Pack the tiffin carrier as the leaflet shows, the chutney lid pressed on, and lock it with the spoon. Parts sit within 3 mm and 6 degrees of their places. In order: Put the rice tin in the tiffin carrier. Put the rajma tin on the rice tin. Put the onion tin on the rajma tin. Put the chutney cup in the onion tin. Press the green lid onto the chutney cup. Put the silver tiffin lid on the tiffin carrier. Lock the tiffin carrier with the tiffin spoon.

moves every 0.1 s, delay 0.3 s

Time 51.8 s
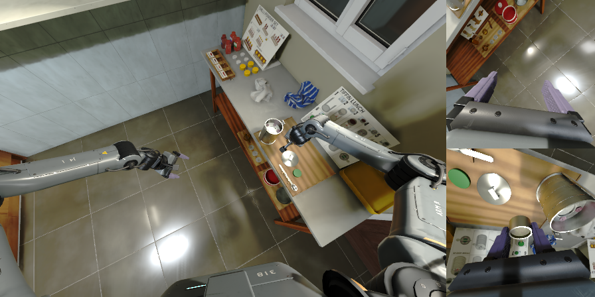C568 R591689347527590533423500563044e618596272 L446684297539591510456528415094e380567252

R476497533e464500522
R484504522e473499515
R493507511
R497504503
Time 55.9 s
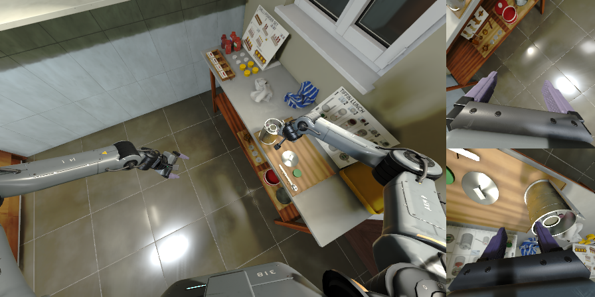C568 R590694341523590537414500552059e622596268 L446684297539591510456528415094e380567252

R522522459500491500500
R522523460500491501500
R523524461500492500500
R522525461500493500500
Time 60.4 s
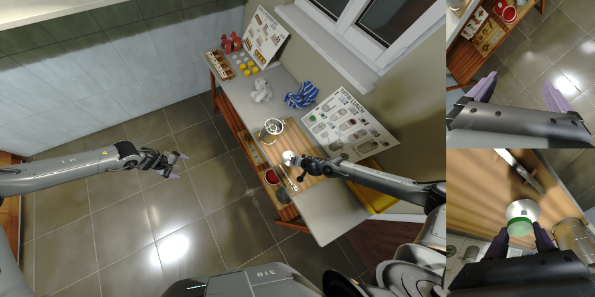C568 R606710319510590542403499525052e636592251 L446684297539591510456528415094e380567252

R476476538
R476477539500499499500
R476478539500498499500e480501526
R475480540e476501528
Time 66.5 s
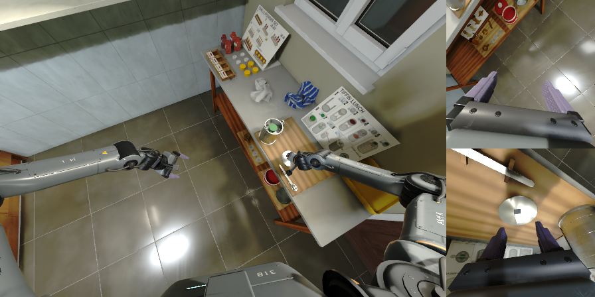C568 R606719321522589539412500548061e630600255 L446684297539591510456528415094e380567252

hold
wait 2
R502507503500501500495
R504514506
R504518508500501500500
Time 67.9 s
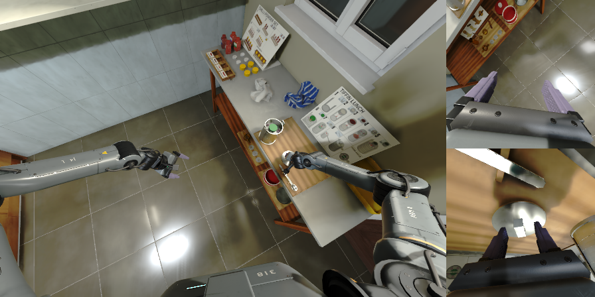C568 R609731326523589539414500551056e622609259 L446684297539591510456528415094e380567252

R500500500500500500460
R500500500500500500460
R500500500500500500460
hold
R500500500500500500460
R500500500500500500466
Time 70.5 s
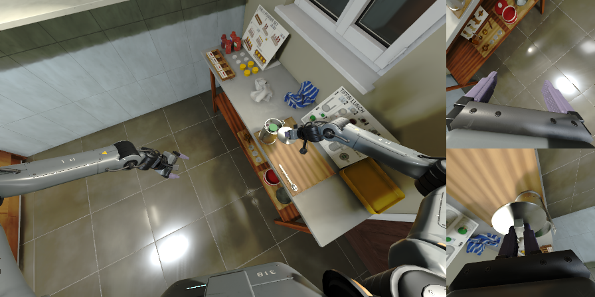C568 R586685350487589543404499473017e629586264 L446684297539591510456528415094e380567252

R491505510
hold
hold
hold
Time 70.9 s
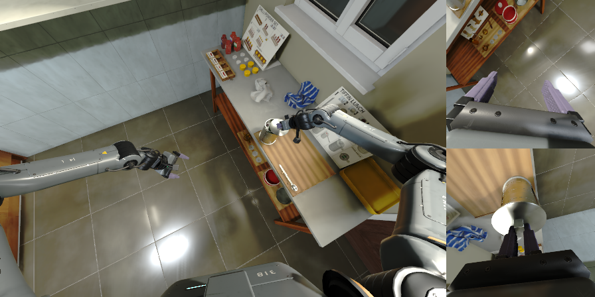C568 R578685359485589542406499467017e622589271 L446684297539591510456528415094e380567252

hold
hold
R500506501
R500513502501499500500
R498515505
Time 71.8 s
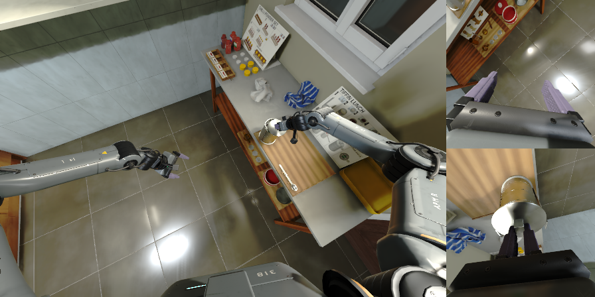C568 R577690362484589543406500467017e618592273 L446684297539591510456528415094e380567252

R497505507e491501507
R499507502
R500506501
R500504500
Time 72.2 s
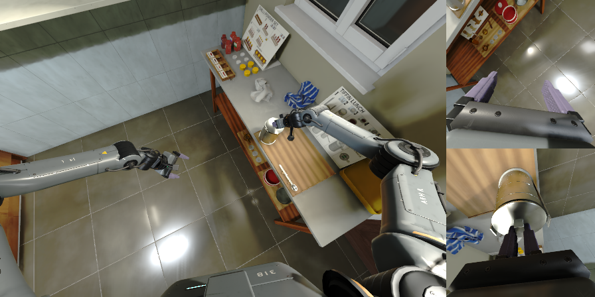C568 R575693366484589543406500467017e613594277 L446684297539591510456528415094e380567252

R500501500
hold
hold
hold
R500501500500500500531
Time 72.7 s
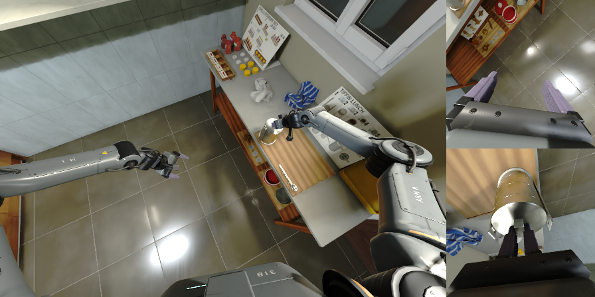C568 R575695367484589543406500467017e612595277 L446684297539591510456528415094e380567252

hold
hold
hold
hold
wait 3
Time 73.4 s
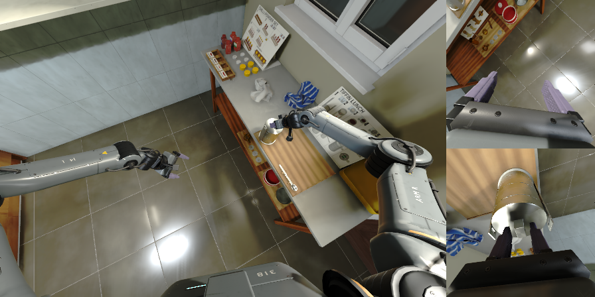C568 R576695367484589543406500467048e612595277 L446684297539591510456528415094e380567252

R500495500
R500486500
R503484495
R506491485
R510501473500499501500
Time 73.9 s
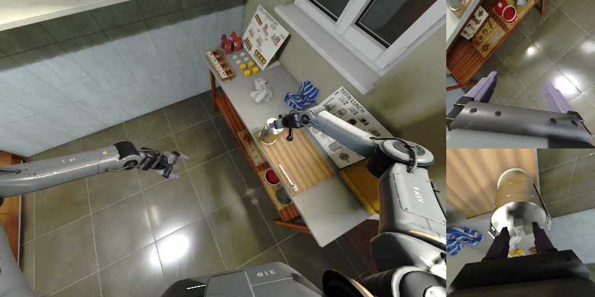C568 R575691366484589543406500467048e614594277 L446684297539591510456528415094e380567252

R514508461
R517513454500498500500
R517515452501498500500e527493470
R517516451501498500500e524492471
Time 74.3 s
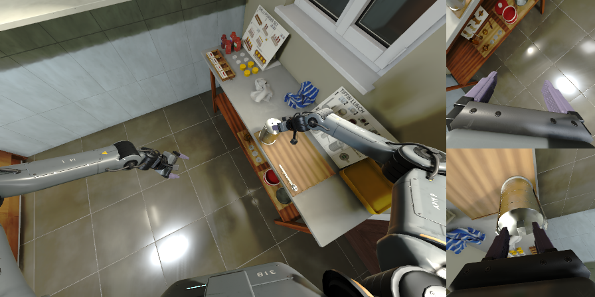C568 R581692353484589543406499466048e623592269 L446684297539591510456528415094e380567252

R517516451501498500500e521493472
R517517451500498501500
R517517452500498501500
R517517452501497500500
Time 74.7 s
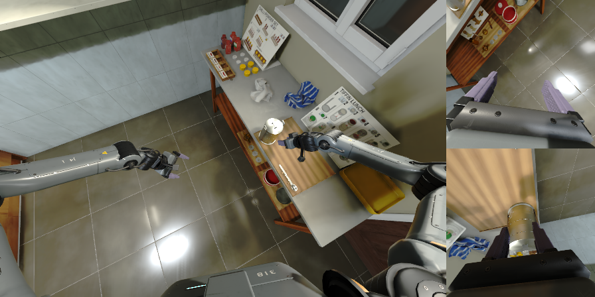C568 R588699331482588544407500463048e634589256 L446684297539591510456528415094e380567252

R517518452
R517518453501498501500
R517519453501498501500
R517519452501498500500
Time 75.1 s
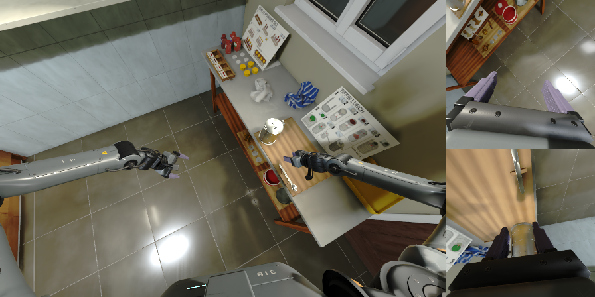C568 R596707310481588544408500460048e640586245 L446684297539591510456528415094e380567252

R517520452501498500500
R516520455
R516520457500499500500
R513519464
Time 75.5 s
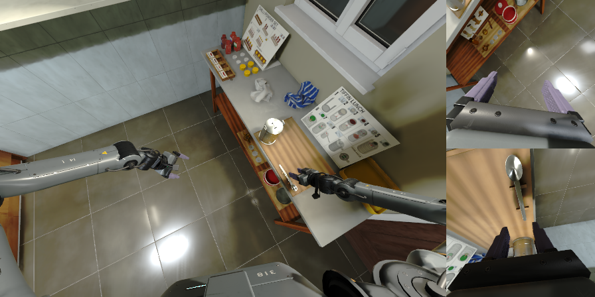C568 R602714292479587544410500457048e643586238 L446684297539591510456528415094e380567252

R508516475
R504510487e497507503
R502504496
hold
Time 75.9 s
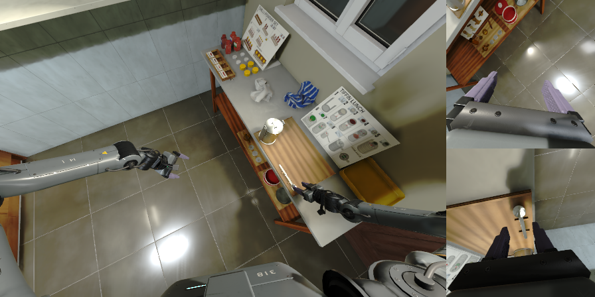C568 R608723276479587544410500456048e643589235 L446684297539591510456528415094e380567252

hold
hold
hold
hold
R498507503
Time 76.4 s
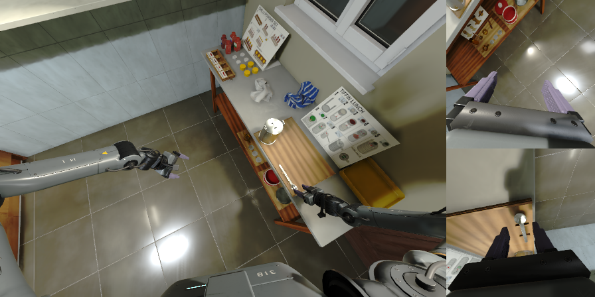C568 R609723275479587544410500457048e642590236 L446684297539591510456528415094e380567252

R496514507
R494518509
R495518509
R496516508
R497512507
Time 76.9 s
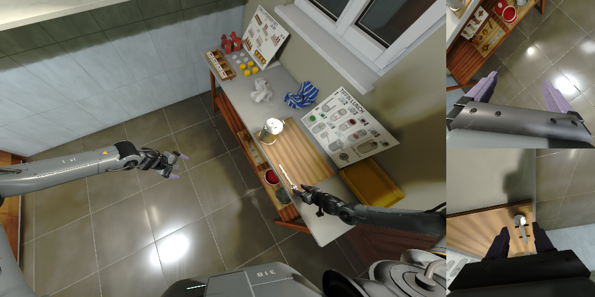C568 R607728278479587544410500456048e640595238 L446684297539591510456528415094e380567252

R498507504
R500504501
hold
hold
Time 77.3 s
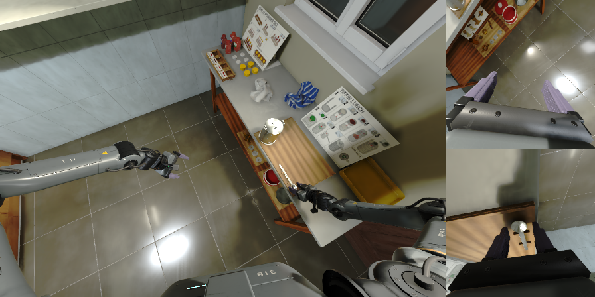C568 R606734281479587544410500456048e637600240 L446684297539591510456528415094e380567252

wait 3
R500500500500500500460
R500500500500500500460
R500500500500500500460
hold
hold
R500500500500500500463
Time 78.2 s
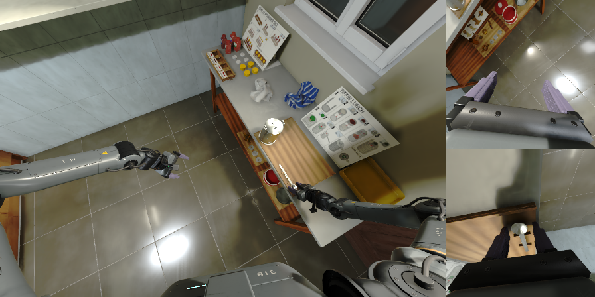C568 R606734281479587544410500457048e637600240 L446684297539591510456528415094e380567252

hold
hold
R500496501
R499490501
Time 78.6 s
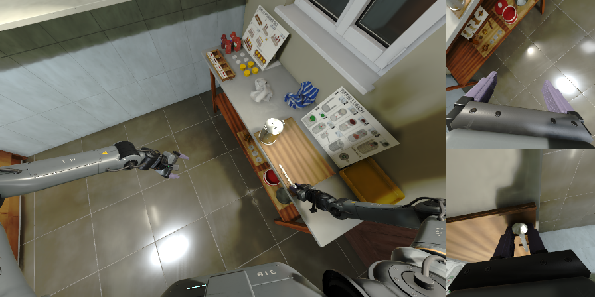C568 R606734281479587544410500457029e637600240 L446684297539591510456528415094e380567252

R495486504500502500500
R486486508500504501500
R476487514500508500500
R468486520500512500500
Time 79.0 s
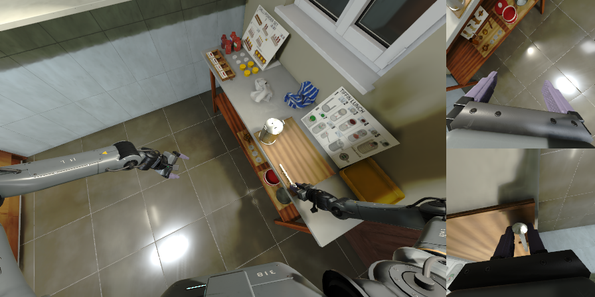C568 R604730282480587545409500459029e638597240 L447684297539591510456528415094e380567252

R464486522500515500500
R465487523500517500500e491508515
R466488522500518500500
R468488521500518500500
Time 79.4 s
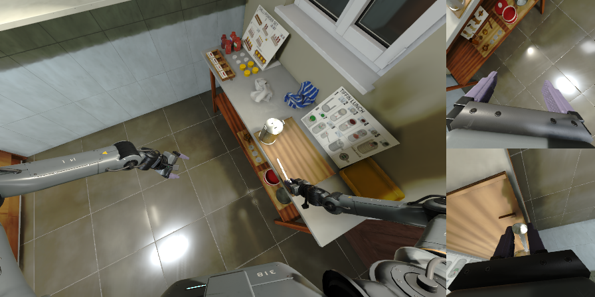C568 R592725289487587547404500474029e637598242 L446684297539591510456528415094e380567252

R470489519500518500500
R471490519500518500500
R472490519500518500500
R473491518500518500500
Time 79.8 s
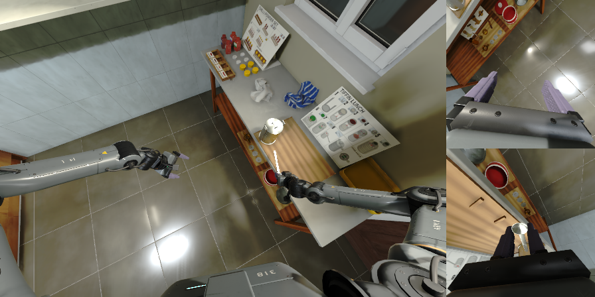C568 R577719299502587549400500505029e632602249 L446684297539591510456528415094e380567252

R473491518500518500500
R473491518500518500500
R474491518500518500500
R474491517500518499500
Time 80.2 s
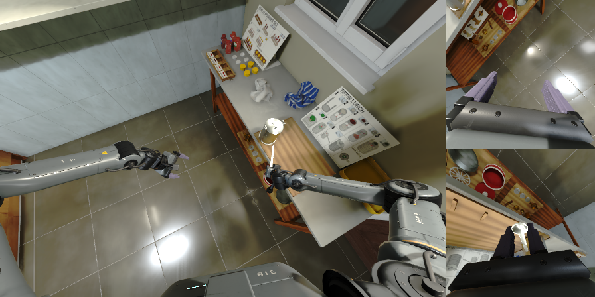C568 R566715306514587547404499529029e624611254 L446684297539591510456528415094e380567252

R474490517500518499500
R473490518500518500500
R473491518500518500500
R473491518500518499500
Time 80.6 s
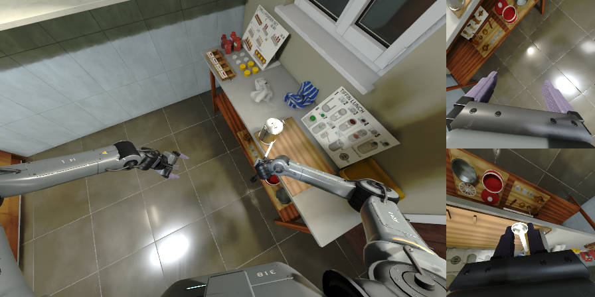C568 R554711314526587542416500554029e609626255 L446684297539591510456528415094e380567252

R472490520500518499500
R470489522500519500500
R468488524501518500500
R466487526501518499500
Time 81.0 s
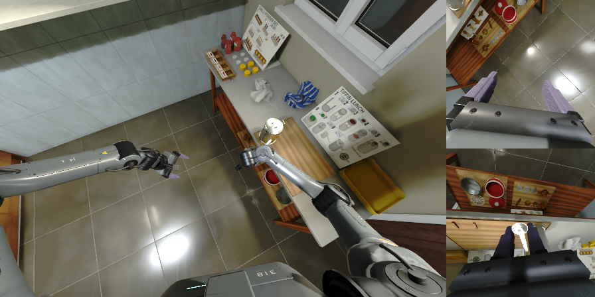C568 R542707322537587532434500575029e586638253 L446684297539591510456528415094e380567252

R466486529501517500500
R467485531500515500500
R475486531500511500500
R484489529501506500500
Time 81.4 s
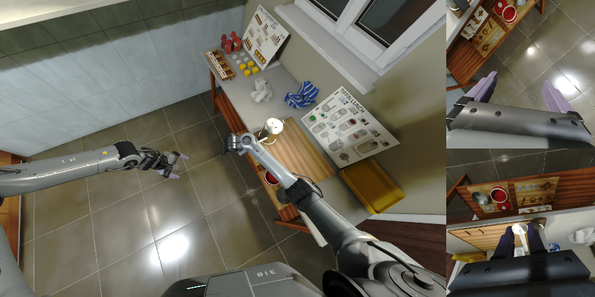C568 R528702333544587521457500590029e563636263 L446684297539591510456528415094e380567252

R496492523
R505496515
R508499507
hold
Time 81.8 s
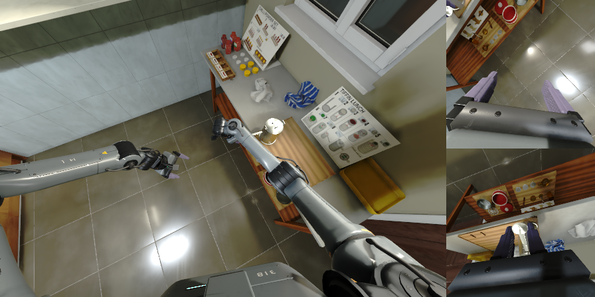C568 R521697345547587516467500595029e551625273 L446684297539591510456528415094e380567252

hold
hold
hold
hold
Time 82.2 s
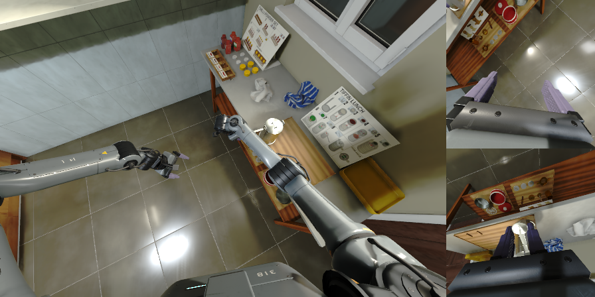C568 R523697347547587516467500594029e552625274 L446684297539591510456528415094e380567252

R502500501
R505500502
R507500503
R508500503
R508500503
R509500503
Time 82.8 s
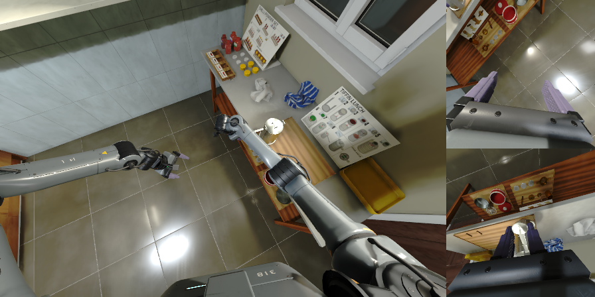C568 R524697348546587516467500594029e553625274 L446684297539591510456528415094e380567252

R514500505
R520500507
R526500509
R529500509
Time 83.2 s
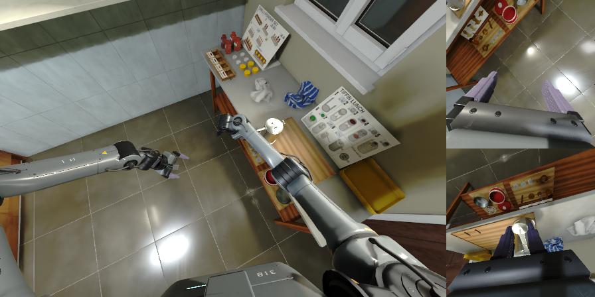C568 R528697349547587516467500594029e555625275 L446684297539591510456528415094e380567252

R529500510e515496504
R528500510e514495505
R528499510e514496504
R527500508
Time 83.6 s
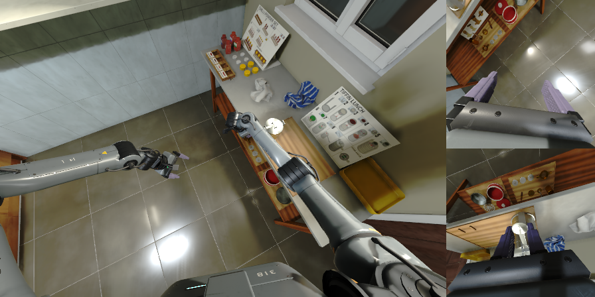C568 R539697353546587516467500594029e562624276 L446684297539591510456528415094e380567252

R521500507
R515500505
R511500504
R511500504
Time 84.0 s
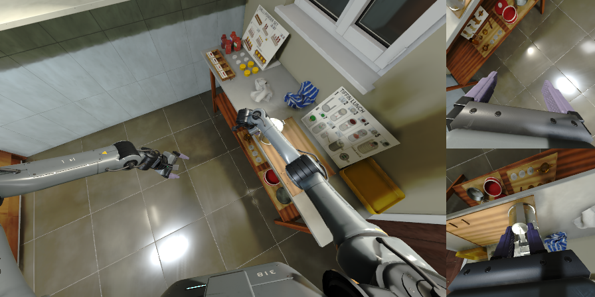C568 R551697357547587516467500594029e568623277 L446684297539591510456528415094e380567252

R510501503
R507501502
R504501501
hold
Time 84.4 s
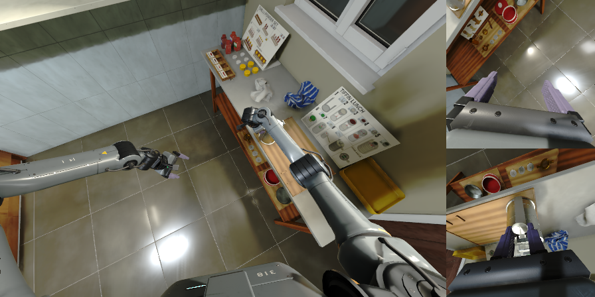C568 R556697359547587516467500594029e570622277 L446684297539591510456528415094e380567252

hold
hold
hold
R500500500500500500540
